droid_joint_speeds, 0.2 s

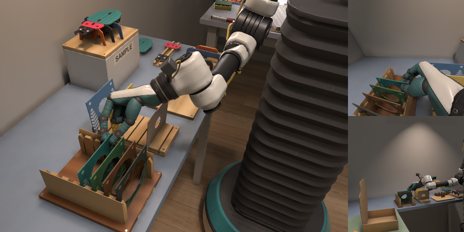R joints 6 9 82 -44 -50 121, 532 -392 99, 73 -3 -69, 6 -99 10, 0, tips 15 40 125, 24 55 125, 7 54 125, -10 42 56, -22 42 51. Torso joints 444. Base. Camera 866 -88 540, -68 -32 -65, -46 89 4

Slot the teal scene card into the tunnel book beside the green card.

[0.00, 0.01, 0.00, 0.01, 0.00, 0.00, 0.93, 0.001, -0.022, 0.002, 0.002, 0.023, 0.000, 0.001, 0.023, 0.001, 0.000, 0.000, 0.000, 0.000, 0.000, 0.000, 0.000, 0.000, 0.000, 0.00]
